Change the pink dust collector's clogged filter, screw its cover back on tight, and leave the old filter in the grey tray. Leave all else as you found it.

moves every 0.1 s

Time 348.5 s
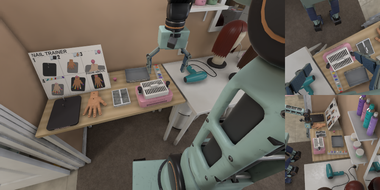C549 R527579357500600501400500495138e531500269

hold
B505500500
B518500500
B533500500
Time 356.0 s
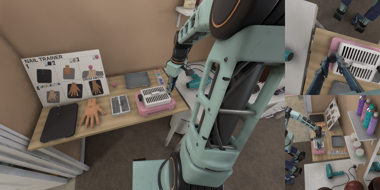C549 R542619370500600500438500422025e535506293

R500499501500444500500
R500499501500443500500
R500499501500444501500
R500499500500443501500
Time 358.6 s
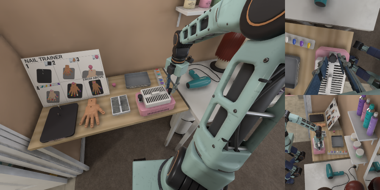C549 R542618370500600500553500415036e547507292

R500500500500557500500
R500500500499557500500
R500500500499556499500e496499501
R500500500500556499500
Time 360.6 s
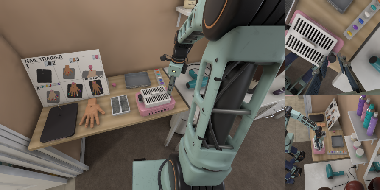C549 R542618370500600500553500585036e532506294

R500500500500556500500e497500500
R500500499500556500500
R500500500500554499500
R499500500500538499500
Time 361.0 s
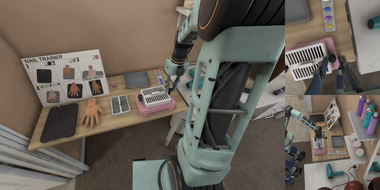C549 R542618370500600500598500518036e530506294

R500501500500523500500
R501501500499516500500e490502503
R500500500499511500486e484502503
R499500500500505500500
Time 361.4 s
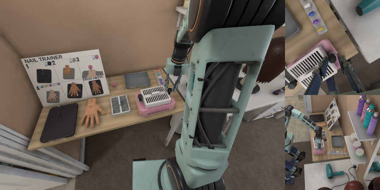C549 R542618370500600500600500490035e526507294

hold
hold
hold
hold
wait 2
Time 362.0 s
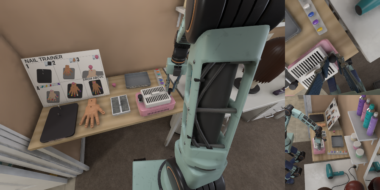C549 R542619370500600500599500489025e525507294

R500500500500483500500
R500500500500466500500
R500500500500454500500
R500500500500447500500
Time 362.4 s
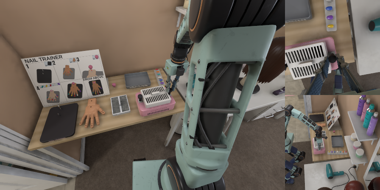C549 R542618370500600500591500542025e527507294

R500500500500444501500
R500500500500443501500
R500500500500443501500
R500500500500444501500
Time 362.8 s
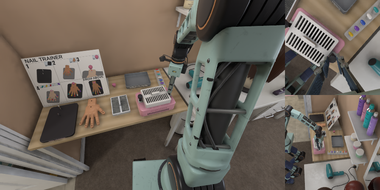C549 R542618370500600500529500596025e530506294

R500500500500444501500
R500499500500443501500
R500499500500444500500
R500499500500444500500
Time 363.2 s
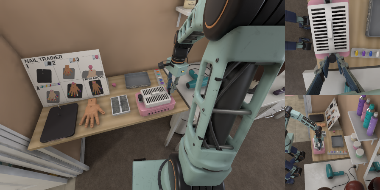C549 R542618370500600500447500585025e532506293

R500499500500443500500
R500499500500443501500
R500499500500444501500
R500499500500444500500
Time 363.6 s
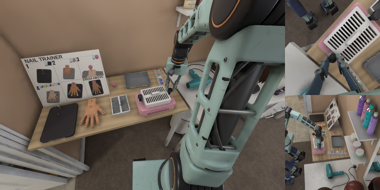C549 R542618370500600500401500516025e535506293

R500499500500443500500
R500499500500444501500
R500499500500444501500
R500499500500443500500
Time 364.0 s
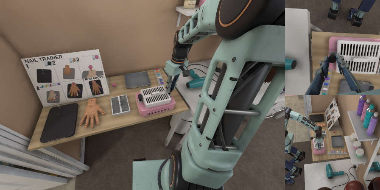C549 R542618370500600500423500436025e538506293

R500499500500444500500
R500499500500444501500
R500499500500444501500
R500499500500443500500
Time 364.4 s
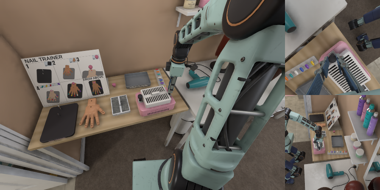C549 R542618370500600500497500400025e540506293

R500499500500443500500
R500499501500443501500
R500499501500444501500
R500499501500444500500
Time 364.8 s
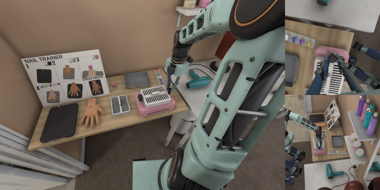C549 R542618370500600499573500431025e543507293

R500499500501443500500
R500499500501446501500
R500499500500459501500
R500499500500472501500e521504500
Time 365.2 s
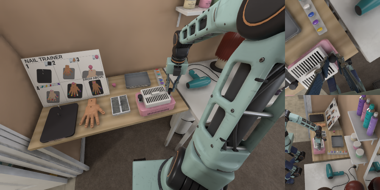C549 R542618369500600500600499494025e546507292

R500499501500483500510e530506499
R500499501501492501500
R500499500
hold
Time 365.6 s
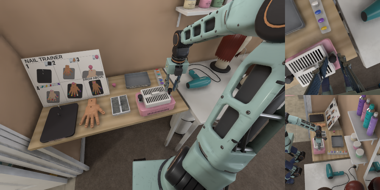C549 R542618370500600501600500506036e554509292

hold
hold
R500500500499517500500
R500500500499535500500
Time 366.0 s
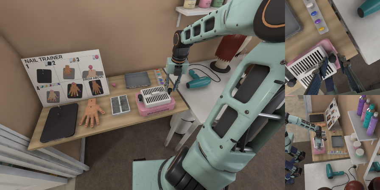C549 R542618370500600500599500488036e553509292

R500500500500546499500
R500500500500552499500
R499500500500556500500
R500500500500556500500
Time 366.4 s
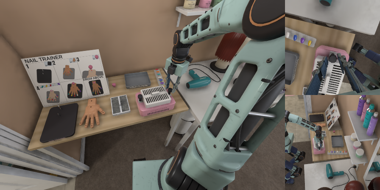C549 R542618370500600500561500421036e548508292

R500500499500556499500
R500501500500557499500
R500500500500557500500
R500500500500557500500
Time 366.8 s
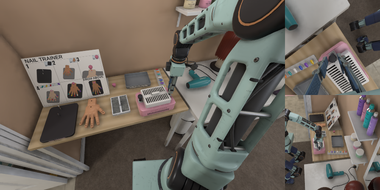C549 R542618370500600500481500402036e544507292

R500500500499556500500
R500500500499556500500
R500500500500556499500
R500500500500556499500
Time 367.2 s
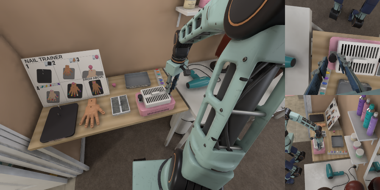C549 R542618370500600500414500450036e541506293

R500500500500556500500
R500500500500556500500
R500500500500557499500
R500500500500557499500e497500501
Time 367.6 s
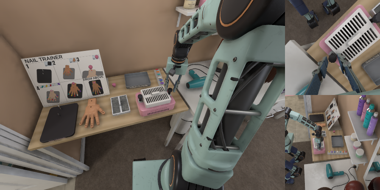C549 R542618370500600500405500532036e538506293

R500500500500556500500
R501500500500556500500
R500500500500556500500
R500500500500556499500
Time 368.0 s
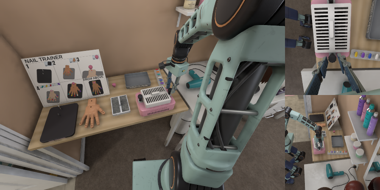C549 R542618370500600500460500592036e536506293

R500500500500557499500
R499500500500557500500
R500500500500557500500
R500500500500556500500
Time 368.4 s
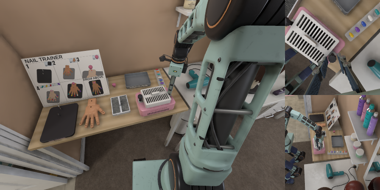C549 R542618370500600500544500590036e533506293

R500500500500556499500
R500500500500556499500
R500500500500557499500
R500500500500554500500
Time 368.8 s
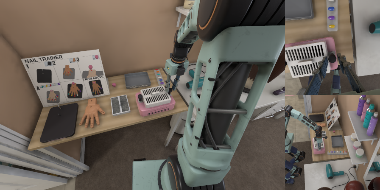C549 R542618370500600500596500527036e530506294

R500500500500538500500
R500501500500523500500
R500501500500516500500e490502502
R500500500500511500485e484502502
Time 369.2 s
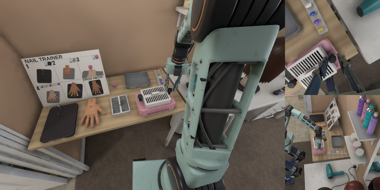C549 R542618370500600500600500491036e527507294

hold
hold
hold
hold
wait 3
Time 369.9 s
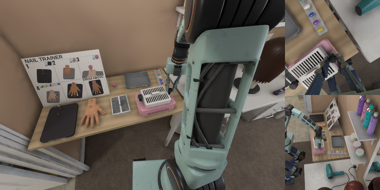C549 R542618370500600500599500489025e525507294

R500500500500484500500
R500500500500466500500
R500500500500454500500
R500500500500447500500
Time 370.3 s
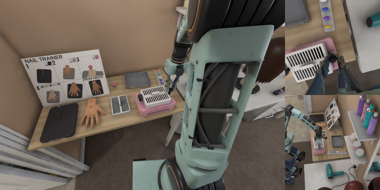C549 R542618370500600500595500532025e527507294

R501500500500444500500
R501500500500444501500
R501500500500444501500
R501500500500443501500
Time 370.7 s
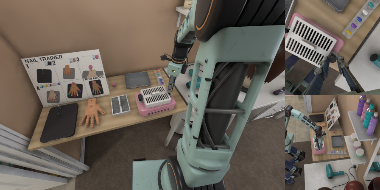C549 R542618370500600500539500592025e530506294

R501500500500444500500
R501500500500444500500
R501500500500443500500
R501500500500444500500
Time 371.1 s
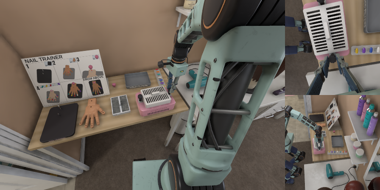C549 R542618370500600500456500590025e532506293

R501500501500444501500
R501500501500444501500
R501500501500444500500
R501500501501443500500
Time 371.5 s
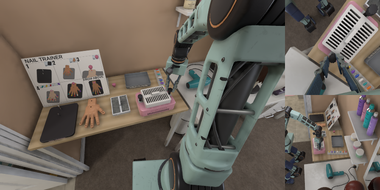C549 R542618370500600500404500527025e535506293

R500500501500443501500
R500500501500443501500
R500500501500443501500
R500500501501443501500
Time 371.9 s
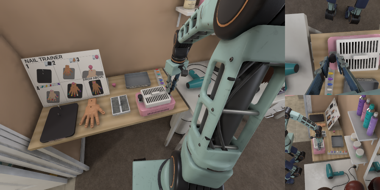C548 R542618370501600500416500445025e537506293

R500500501500443501500
R500499501500444501500
R500499501500444501500
R500499501500444501500
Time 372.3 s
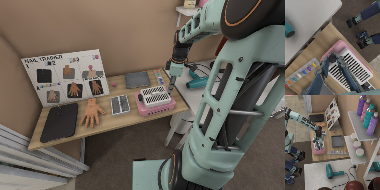C549 R542618370500600500486500401025e540506293

R500499500500444501500
R500499500500444500500
R500499500500444500500
R500499500500443501500
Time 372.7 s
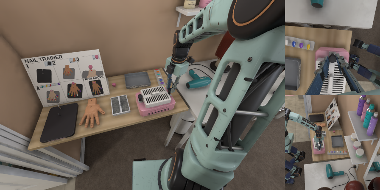C549 R542618370500600500565500424025e543507293

R500498500500444501500
R500498500500446501500
R500498500501459501500e510501498
R500499499500473500500e522504498
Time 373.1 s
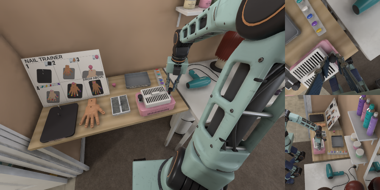C549 R542617370500600500599500489025e547507292

R500500500500483500500e529507499
R501499501
R500499500500498501500
hold
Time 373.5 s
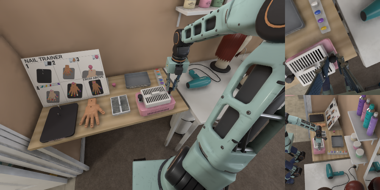C549 R542617370500600500600500505025e554509292

hold
R500493500500505500500
R502486501500513500500
R510486503500528499500
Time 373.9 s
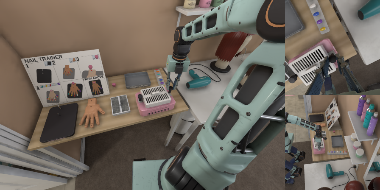C549 R543614370500600500600500496025e553508291

R518493506500541499500
R522501508500546500500
R522509508500548500500
R519516506500548500500
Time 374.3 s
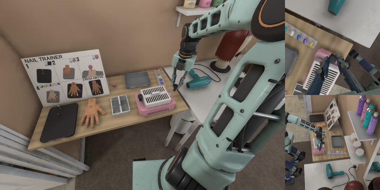C549 R551614373500600500577500436025e552508293

R515520505500548499500
R512523504500548499500
R509525503500548499500
R506526501500549499500
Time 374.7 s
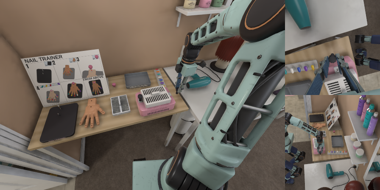C549 R557624374500600500514500401025e552511298

R503525501500547499500
R502523501500541500500
R501519500501533500500
R500510499501519500500
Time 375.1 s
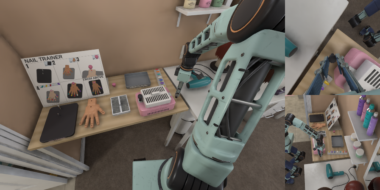C549 R558634375500600500454500411025e551513303

hold
hold
R500500500
hold
R500502500
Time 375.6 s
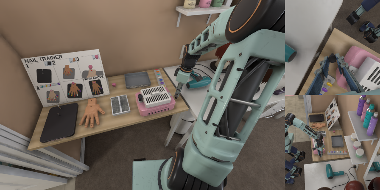C549 R558634375500600500450500414025e551513304

R500504500499500500500
R500505500
R500504500
R500504500
